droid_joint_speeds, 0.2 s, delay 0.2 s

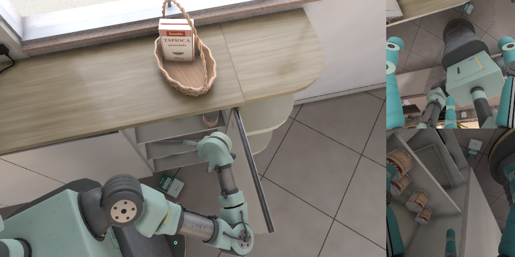R joints -49 32 58 129 98 -107 -82, 161 -518 940, 31 1 -95, -23 97 -6, 142, tips 0 -89 143, 77 45 142, -77 44 142. L joints 162 -4 -119 49 -89 163 -111, 314 -20 1571, 0 0 -100, 0 -100 0, 142, tips 0 82 147, 71 -41 147, -71 -41 147. Torso joints 487. Camera -118 -344 1956, 35 -16 -92, -47 -88 -2

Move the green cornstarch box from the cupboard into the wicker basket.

[0.33, 0.06, -0.69, -0.55, -0.47, -0.10, 0.09, 0.00, 0.000, 0.000, 0.000, 0.000, 0.000, 0.000, 0.000, 0.000, 0.000, 0.00, 0.00, 0.01, 0.01, 0.00, 0.00, 0.01, 0.00, 0.000, 0.000, 0.000, 0.000, 0.000, 0.000, 0.000, 0.000, 0.000, 0.000]
